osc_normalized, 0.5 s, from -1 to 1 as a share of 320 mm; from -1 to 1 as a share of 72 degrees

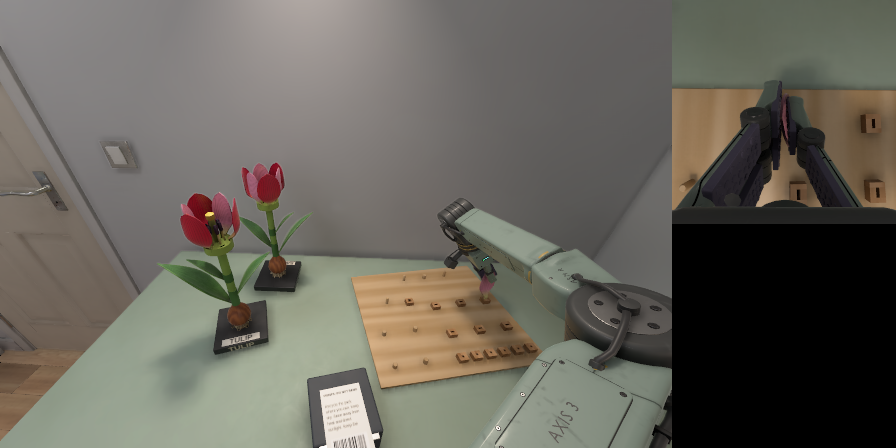R 866 -273 91, 17 -56 -81, -93 -36 6, 3. Base. Head 14 31. Camera 243 22 590, 83 21 -52, 24 -97 0

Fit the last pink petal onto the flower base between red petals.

[0.008, 0.001, 0.078, 0.000, 0.000, 0.000, 0.99, 0.000, 0.000, 0.000, 0.000, 0.000]
